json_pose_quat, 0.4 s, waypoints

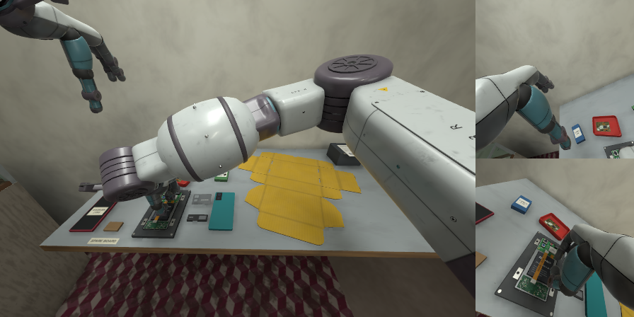R 659 161 847, 3 0 -100, 99 -16 3, 6, tips 24 39 134, 26 77 135, 9 54 93. L 731 246 1190, 35 2 -94, -94 0 -35, 119, tips 22 14 152, 30 -130 154, 6 -130 154. Base. Camera 268 -13 1248, 84 -12 -52, -14 -99 0
{"right": {"position": [0.659, 0.161, 0.847], "rotation": [0.011, 0.762, 0.648, 0.010], "gripper": 0.006, "thumb": [0.024, 0.039, 0.134], "index": [0.026, 0.077, 0.135], "middle": [0.009, 0.054, 0.093]}, "left": {"position": [0.731, 0.246, 1.190], "rotation": [0.132, -0.696, 0.696, -0.116], "gripper": 0.119, "thumb": [0.022, 0.014, 0.152], "index": [0.030, -0.130, 0.154], "middle": [0.006, -0.130, 0.154]}, "base": [0.000, 0.000, 0.000]}

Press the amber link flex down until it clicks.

{"right": {"position": [0.661, 0.174, 0.837], "rotation": [0.015, 0.766, 0.642, 0.011], "gripper": 0.012, "thumb": [0.024, 0.036, 0.134], "index": [0.026, 0.081, 0.135], "middle": [0.009, 0.054, 0.092]}, "left": {"position": [0.731, 0.247, 1.190]}}
